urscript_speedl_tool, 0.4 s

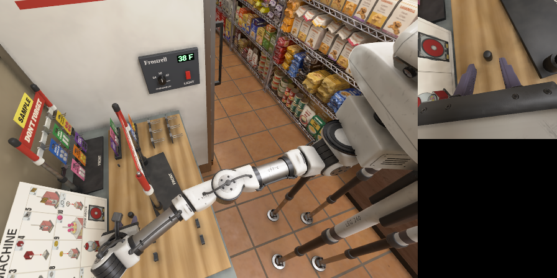R -306 733 203, -22 71 67, 95 0 31, 44. Base. Camera 1683, -1 78 63, 100 1 0

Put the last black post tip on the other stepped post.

speedl(in_tool([-0.001, 0.002, 0.102, 0.00, 0.00, 0.00]), a=5)
rq_move(172)
set_base([0.000, 0.000, 0.000])
